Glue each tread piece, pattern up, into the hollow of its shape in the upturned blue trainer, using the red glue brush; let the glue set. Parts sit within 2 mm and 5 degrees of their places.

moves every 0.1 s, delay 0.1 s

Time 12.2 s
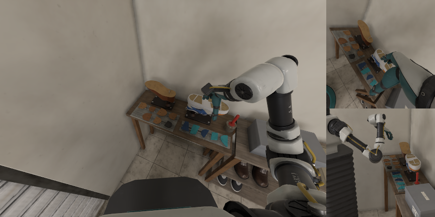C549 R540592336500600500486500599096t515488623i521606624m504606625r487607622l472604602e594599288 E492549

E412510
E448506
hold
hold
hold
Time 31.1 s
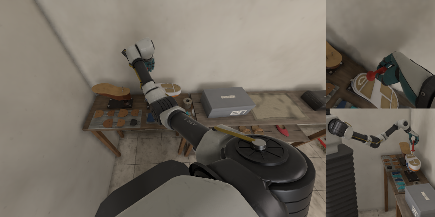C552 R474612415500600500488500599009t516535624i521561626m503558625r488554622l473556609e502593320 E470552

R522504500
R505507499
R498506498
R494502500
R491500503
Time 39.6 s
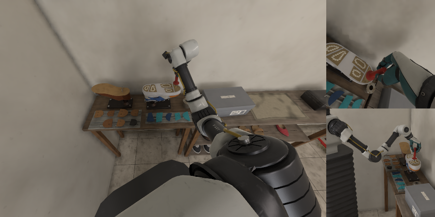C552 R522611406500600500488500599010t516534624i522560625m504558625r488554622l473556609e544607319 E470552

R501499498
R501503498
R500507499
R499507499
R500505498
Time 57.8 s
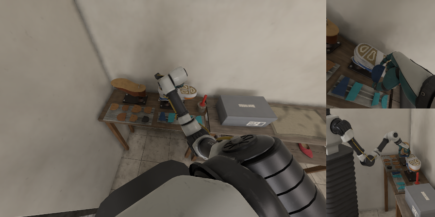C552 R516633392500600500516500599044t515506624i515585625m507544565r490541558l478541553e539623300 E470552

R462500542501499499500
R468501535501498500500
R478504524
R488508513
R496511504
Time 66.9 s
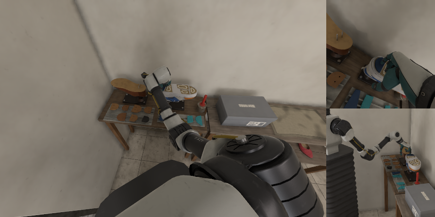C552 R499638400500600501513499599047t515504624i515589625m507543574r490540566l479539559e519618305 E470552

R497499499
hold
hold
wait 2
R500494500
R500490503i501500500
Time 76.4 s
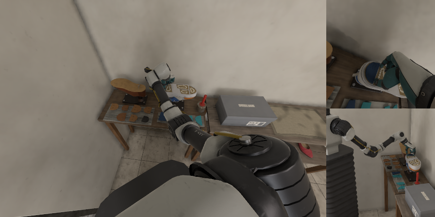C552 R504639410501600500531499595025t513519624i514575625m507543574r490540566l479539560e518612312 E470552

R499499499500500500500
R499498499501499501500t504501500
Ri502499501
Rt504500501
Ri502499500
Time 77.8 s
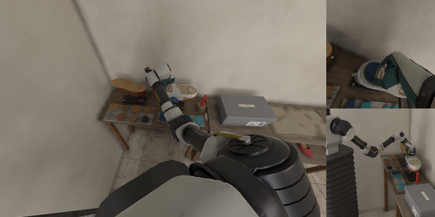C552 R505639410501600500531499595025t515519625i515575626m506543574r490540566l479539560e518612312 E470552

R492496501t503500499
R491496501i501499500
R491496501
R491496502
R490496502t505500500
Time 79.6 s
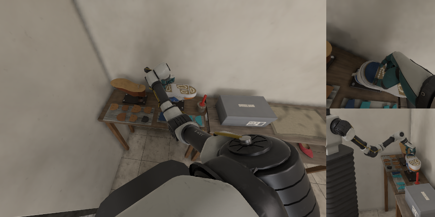C552 R505639410502600500531500595025t515519624i516575626m506543574r490540566l479539560e517612312 E470552

hold
hold
R496495500t506500500i502496499
hold
R495494500t505500500
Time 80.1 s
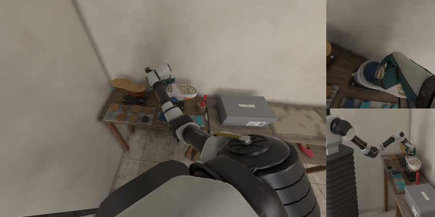C552 R506639410501600500531499595025t517519624i517575625m506543574r490540566l479539560e519612312 E470552

R494494500t501501500i499499500
R492494500t499505499i499496499m500500499r500500499l500500499
R492494501t499507499i499495499m500500497r500500497l500500497
R492494501i500494499
R492494501t501504500i501495500m500500497r500500497l501500497
R493498501t502500500i501498500m500500497r500500497l500501498
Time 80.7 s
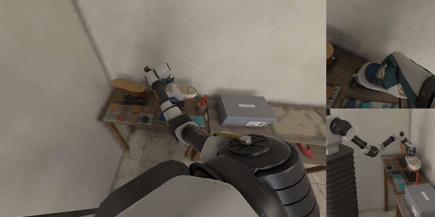C552 R504638410501600500531499595019t514523624i515572625m507543572r490540564l479539557e518612312 E470552

R493498501t502499500r500501498
R492498501t502499500i501500500
R490498501t502498500m500500501r500501501l500500501
R489498502m500500502
R488498502r500500502l500500502
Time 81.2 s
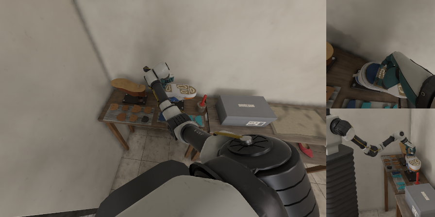C552 R503638411502600500531499595020t513523624i514572625m507543569r490541561l479540556e516611313 E470552

R487498503i501501501m500500502
R486498503t503498501
R485498503i501501500r500500501
R483498504
Rm500500501l501499501
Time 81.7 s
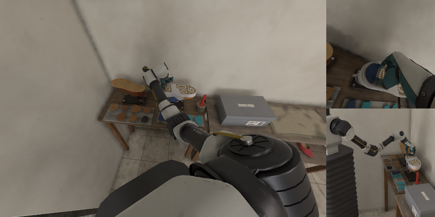C552 R502638411503600500532499595019t512523624i514572625m507543571r490541564l478540558e514610314 E470552

R483498505
hold
hold
hold
Rt505498500r500499501
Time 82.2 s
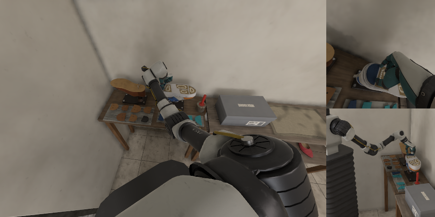C552 R501638412503600500533499594021t510522624i514574625m507543572r490541564l479539558e513609314 E470552

R489500502
R491501501
R493502500
R494502500
R496502500
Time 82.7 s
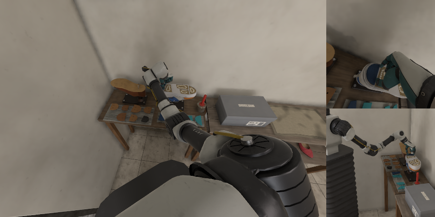C552 R502638412502600501532499595022t510522623i514574625m507543572r491540565l479539559e515610314 E470552

R497501499
R499500499
R500499498
R501499498
R501498498t504499501
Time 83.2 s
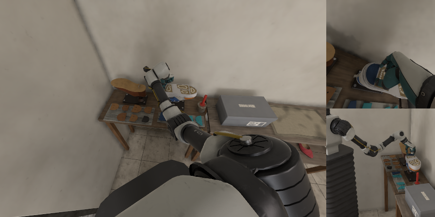C552 R503638411501600501531499595022t511521623i514574625m507543572r491540565l479539559e517611312 E470552

hold
hold
hold
R500495498t502507500i501495500r499501499
R499493498t502508499i501493499m500500498r500500497l500500498
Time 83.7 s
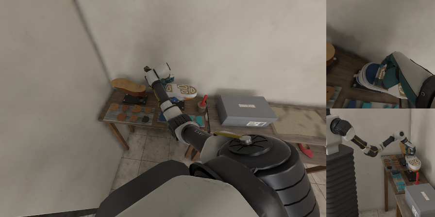C552 R504638411501600501530499595022t514521624i515573625m507543572r491540565l479539559e518612312 E470552

R495493499t502508499m500500497r500500497
R490496500t501505499i500496499m500500497r500500497l500500497
R488498501t500496501i499503501m500500502r500500502l500500502
R488499501i499503501m500500502r500500502
R493499500i499503501
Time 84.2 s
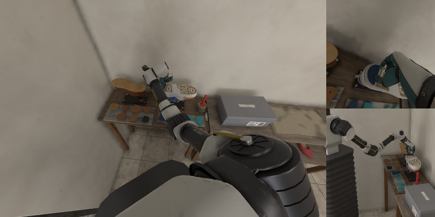C552 R501637411500600501530499595011t515529624i516567624m507543570r490540562l479539556e516610313 E470552

R497499499m499500502r500500502l500500502
Rl500500501
hold
Rm500501502
Rm500501501
hold
R500499498
R500501498
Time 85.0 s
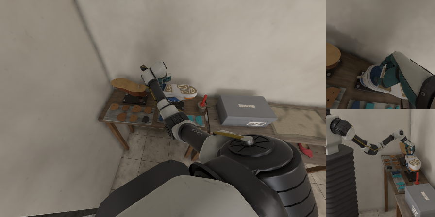C552 R499637411501600501530499595018t515524625i515570625m506543574r490540566l478539560e515610313 E470552

R500502498
R500502499
R500503499
R501504499
hold
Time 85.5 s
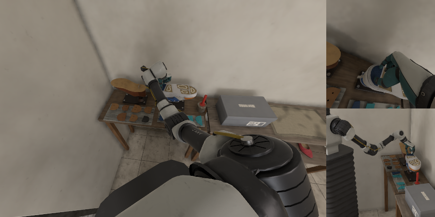C552 R499638412500600501530499595018t515524624i515570625m506543574r490540566l478539560e515610313 E470552

R502503500
R502503500
R503503500
hold
R503503500t499503499
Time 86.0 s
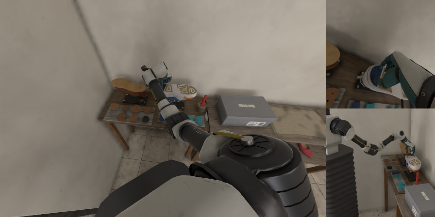C552 R500638412500600501530499595020t516521625i515570625m506543574r490540566l478539560e515609314 E470552

Rt498504499
R501503499
R500503498t497506499
R499503497
Rt497507499
hold
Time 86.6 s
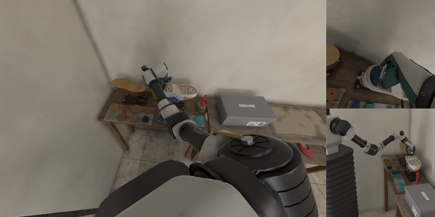C552 R500638412500600501530499595020t516521624i515570625m506543574r490540566l478539560e515610314 E470552

hold
R500492498t497491500i501513500
R500486495t497475500i501529499
R500483485500497500500t500471500i501529499
R499487470500494500500t502481499i500515499
R498491451500490500500t502493500i499502500
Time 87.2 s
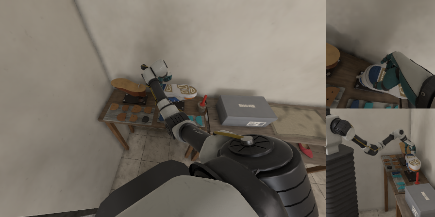C552 R500635410500600501529499596052t513503625i515596625m506544574r490540566l478539560e516611312 E470552

R498496439500488500500i499498501
R498502434500486500500
R498509438500487500500
R498525453499490500500
R498543471499494500500
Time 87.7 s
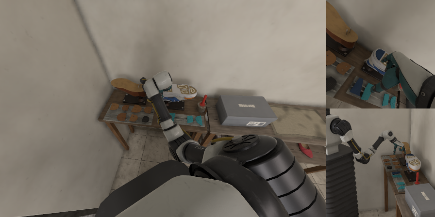C552 R499635382500600502510498600060t515496625i515598626m506544574r490540566l478539560e520626292 E470552

R499557487
R499563495
R499560498
R499552499
R499538499
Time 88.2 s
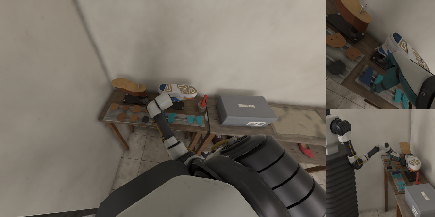C552 R499662375500600501504499600060t515496625i515598626m506544574r490540566l478539560e525632277 E470552

R499525499
R500512499
hold
hold
R499498499
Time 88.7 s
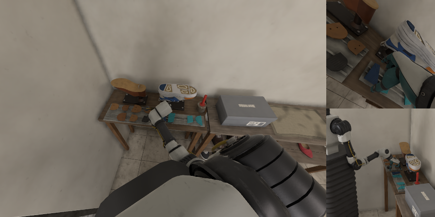C552 R499674375500600501504499600060t515496625i515598626m506544574r490540566l478539560e526632275 E470552

hold
hold
hold
R499499500
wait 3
R500505502
R500511504
R500515504
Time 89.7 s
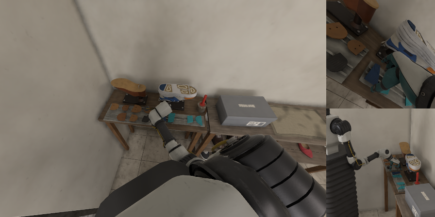C552 R499676376500600501504499600060t515496625i515598626m506544574r490540566l478539560e526632276 E470552

R500514503
R500512502
R500509500
hold
R499501499
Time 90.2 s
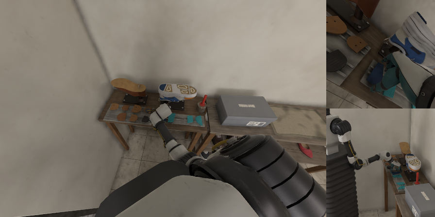C552 R499682377500600501504499600060t515496625i515598626m506544574r490540566l478539560e526632277 E470552

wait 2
R500498499
Rt500503500i500497500
hold
Rt500503500i500497500
Rt500503499i500497499
hold
Rt500503500i500497500
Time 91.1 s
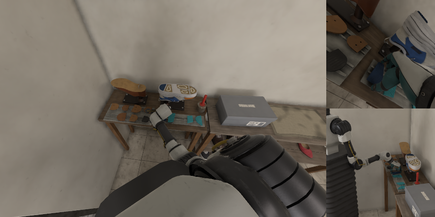C552 R499683377500600501504499600053t515500624i515593625m506544574r490540566l478539560e526632277 E470552

hold
Rt500507501i500493501m500500498r500501498l500501498
Rm500500497r500500497l501500497
Rm500500497l501500497
Rm500500497r500500497l501500498
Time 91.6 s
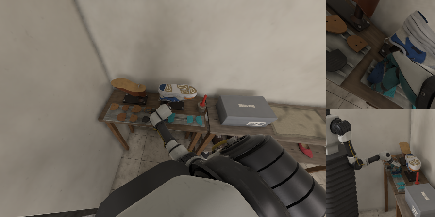C552 R499683377500600501504499600051t515502625i515592626m506544572r490540563l479539557e526632277 E470552

Rm500500497r500500497l500500498
Rm500500497l500500498
R499497499m500500497r500501498l500501498
R499490499
R499481499m500501498r499501498l500501499
R499466499
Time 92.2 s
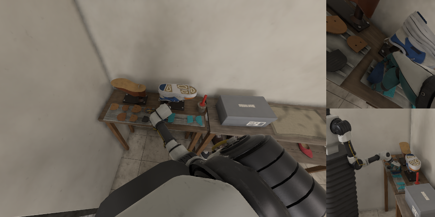C552 R499682377500600501504499600051t515502625i515592626m506544567r491541560l479540554e526632277 E470552

R499453498500501500500
R499441497
R499435496500502499500
R500431496
R501432499499502500500
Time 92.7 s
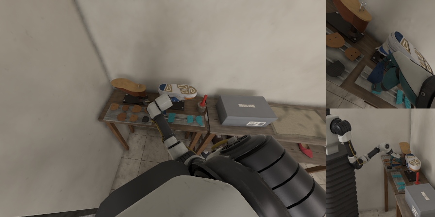C552 R499658376500600502506498600052t515502625i514592626m506545566r490541559l478541554e524631279 E470552

R504443511499502500500
R509457526500502500500
R514477544500502499500
R518490556500502500500
R520498558500502500500
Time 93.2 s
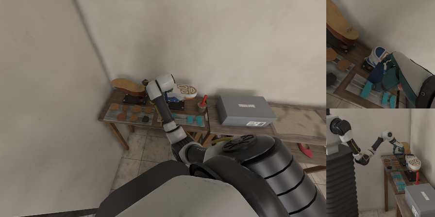C552 R503634386500600501509499600052t515502625i514592626m506545566r490541559l478541554e524625295 E470552

R518500553500502500500
R513504538
R507507522501501500500
R503511508
R500510502
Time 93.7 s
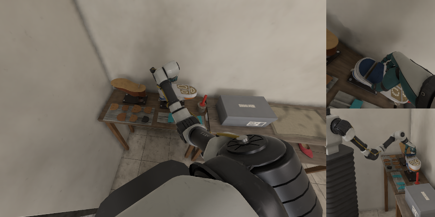C552 R510636408500600500512500599052t515502625i514592626m506545566r490541559l478541554e528615311 E470552

R500506499
hold
R500499498
hold
hold
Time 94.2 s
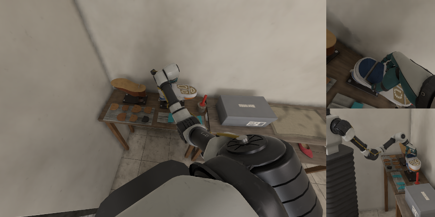C552 R510639409500600501512499599052t515502625i514592626m506545566r490541559l478541554e528615311 E470552

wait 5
R499497498
hold
R499496499
R499497499
hold
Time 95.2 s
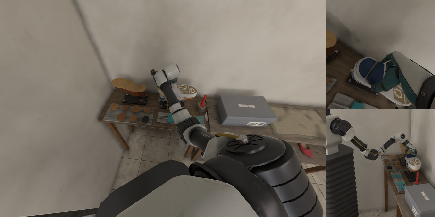C552 R510639409500600501512499599052t515502625i514592626m506545566r490541559l478541554e528615310 E470552

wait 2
Rt500503500i500497500
Rt501500500i500499500
Rt500498500i500502500
Rt500497500i500503500
hold
Rm500499502r500500502l500500501
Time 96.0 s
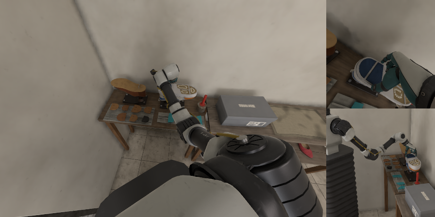C552 R510639409500600501512499599056t515499624i514595625m506545566r490541559l478541554e528615311 E470552

Rt500499500i500501500m500499505r500498503l500500503
Rm500500506r500498503
Rm500500505r500499503
Rm500500504l500500502
Rr500500502
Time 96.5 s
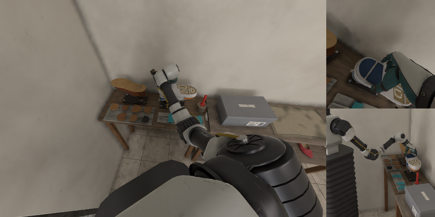C552 R510639409500600501512499599058t515497624i514596625m506544572r490539562l478541556e528615311 E470552

R500497498t500498500i500503500r500500502
R500491498
R500484497i501502500r500501501l501499501
R500481491500498500500r500501501
R502483480500497500500r500501501
R505489464500494500500l500499501
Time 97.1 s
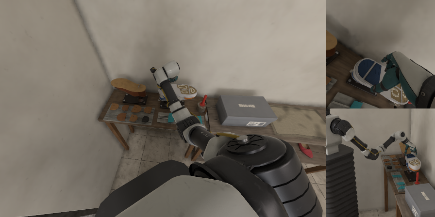C552 R510634408500600501511499599061t515495624i515599625m506544574r490540565l479540559e528615311 E470552

R507494450500492500500r500500501
R508498441500490500500
R508500439500490500500
R506509445499491500500
R505520456499493500500
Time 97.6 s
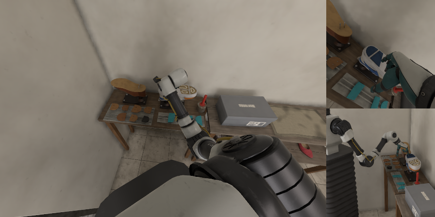C552 R514632385500600502498498600061t515495624i515599625m506544574r490540566l478539560e541625296 E470552

R502537471499495500500
R501549485499497500500
R500557495
R500557499
R499551499
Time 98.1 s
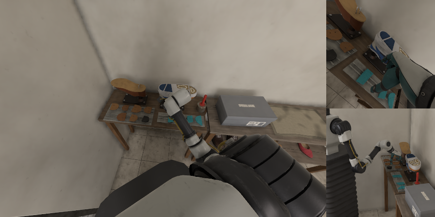C552 R515652372500600501490499599061t515495624i515599625m506544574r490540566l478539560e548631279 E470552

R499543499
R499532499
R499522499
R499510499
hold
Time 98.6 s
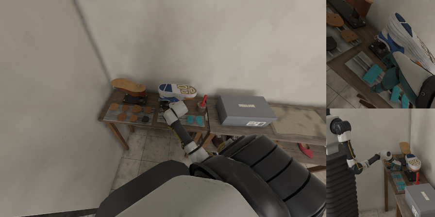C552 R515672372500600501490499599061t515495624i515599625m506544574r490540566l478539560e547633273 E470552

hold
hold
hold
R499499500
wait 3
R500506503
R500513505
R500517506
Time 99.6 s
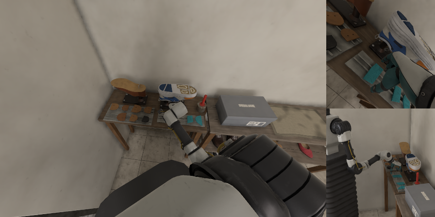C552 R515674372500600501490499599061t515495624i515599625m506544574r490540566l478539560e546633273 E470552

R499515504
R499513502
R499510500
R500505499
R500501499
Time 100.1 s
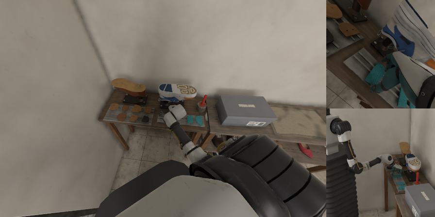C552 R515682374500600501490499600061t515495624i515599625m506544574r490540566l478539560e545633274 E470552

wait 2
Rt501505500i500495500
hold
Rt500505500i500495500
Rt500505500i500495500
Rt500501500i500499500
Rt500506501i500495501m500500499r500500499l501500499
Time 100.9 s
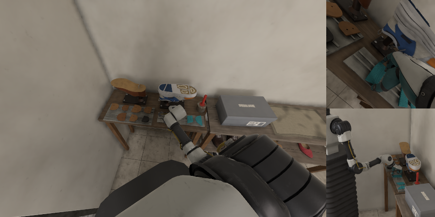C552 R515683374500600501490499600053t515500624i515593625m506544574r490540566l478539560e545633274 E470552

Rt500507501i500493501m500500497r500500497l501500497
Rt500508501i500492501
Rm500500497r500500497l501500497
Rm500500497r500500497l501500497
R499499500m500500497r500500497
hold
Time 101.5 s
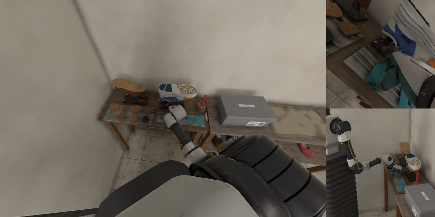C552 R515682374500600501490499600052t515501625i515593626m506544570r490540562l479539556e545633274 E470552

Rm500500497r500501498l500501499
R499498499
R499491499
R499483499500501500500r500501499l500501499
R500471499500507500500
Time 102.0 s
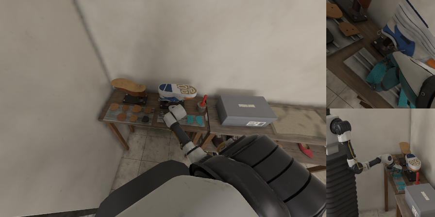C552 R515681374500600501490499600052t515501625i515593626m506544566r490540559l479540554e545633274 E470552

R500461498500514500500
R498452498500522500500r499501499
R498447497500526500500
R499444497500529499500
R499444497499529499500
